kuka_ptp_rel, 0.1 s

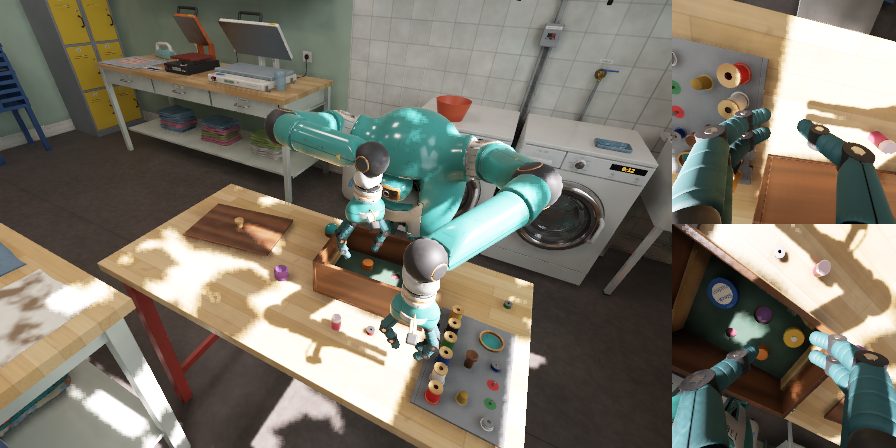R joints 129 36 -79 86 106 -92 127, 487 32 160, 1 -2 -100, 66 -75 2, 56, tips 0 -37 146, 12 36 147, -12 36 146. L joints 126 52 -107 65 -65 78 -48, 635 211 80, 0 3 -100, 15 -99 -3, 29, tips 0 24 145, 12 -22 147, -12 -22 146. Torso joints 396. Base. Camera 1074 253 679, -73 -36 -58, -46 89 3

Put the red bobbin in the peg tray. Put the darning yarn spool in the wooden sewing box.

R: PTP_REL {A1 -0.05, A2 3.76, A3 -1.08, A4 2.32, A5 0.28, A6 0.91, A7 -0.27}
R: GRIP(55.8)
L: PTP_REL {A1 -0.22, A2 -0.62, A3 1.63, A4 2.86, A5 -1.44, A6 -0.19, A7 3.90}
L: GRIP(28.6)
SET_torso({t1 -0.8})
